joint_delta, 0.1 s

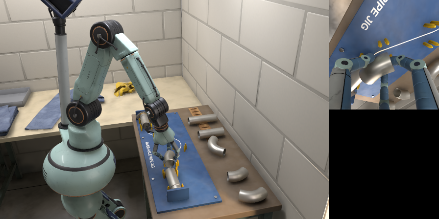R joints 48 13 132 32 26 -72, 264 -259 73, 18 1 -98, 98 -6 18, 39, tips 0 -31 146, 16 9 143, -28 17 147. Torso joints 283. Base. Camera -200 -1234 861, 38 80 -46, 90 -44 -4

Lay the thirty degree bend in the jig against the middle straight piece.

R499522503526478471485t500509497i500500500m509489496
